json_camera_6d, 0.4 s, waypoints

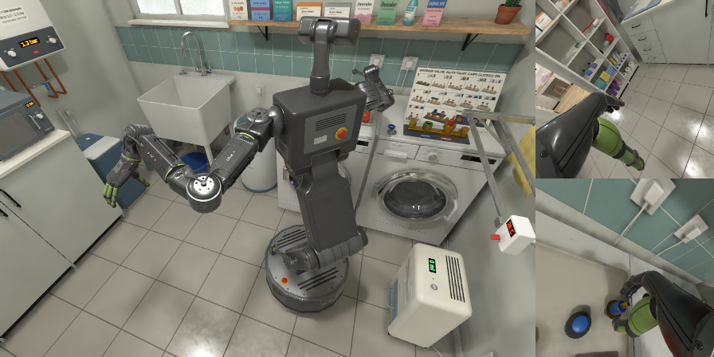R 642 -518 1634, 4 73 68, 67 -53 52, 46, tips 15 16 124, 24 77 125, 6 77 125, -10 40 67, -21 39 59. L -477 47 887, 6 72 69, 80 -45 40, 96, tips 15 12 123, 21 -106 124, 4 -106 125, -13 -107 122, -28 -104 102. Base. Camera 1700, -5 -73 -68
{"right": {"position": [0.642, -0.518, 1.634], "rotation": [-0.741, -0.437, 0.511, 0.671, -0.529, 0.520], "gripper": 0.046, "thumb": [0.015, 0.016, 0.124], "index": [0.024, 0.077, 0.125], "middle": [0.006, 0.077, 0.125], "ring": [-0.010, 0.040, 0.067], "little": [-0.021, 0.039, 0.059]}, "left": {"position": [-0.477, 0.047, 0.887], "rotation": [-0.602, -0.523, 0.603, 0.796, -0.450, 0.404], "gripper": 0.096, "thumb": [0.015, 0.012, 0.123], "index": [0.021, -0.106, 0.124], "middle": [0.004, -0.106, 0.125], "ring": [-0.013, -0.107, 0.122], "little": [-0.028, -0.104, 0.102]}, "base": [0.000, 0.000, 0.000]}

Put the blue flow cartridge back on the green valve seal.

{"right": {"position": [0.642, -0.508, 1.644], "rotation": [-0.740, -0.438, 0.510, 0.671, -0.530, 0.518], "gripper": 0.046, "thumb": [0.015, 0.016, 0.124], "index": [0.024, 0.077, 0.125], "middle": [0.006, 0.077, 0.125], "ring": [-0.010, 0.040, 0.067], "little": [-0.021, 0.039, 0.058]}, "left": {"position": [-0.477, 0.047, 0.887], "rotation": [-0.602, -0.523, 0.603, 0.796, -0.451, 0.404], "gripper": 0.096, "thumb": [0.015, 0.012, 0.123], "index": [0.021, -0.106, 0.124], "middle": [0.004, -0.106, 0.125], "ring": [-0.013, -0.107, 0.122], "little": [-0.028, -0.104, 0.102]}, "base": [0.000, 0.000, 0.000]}
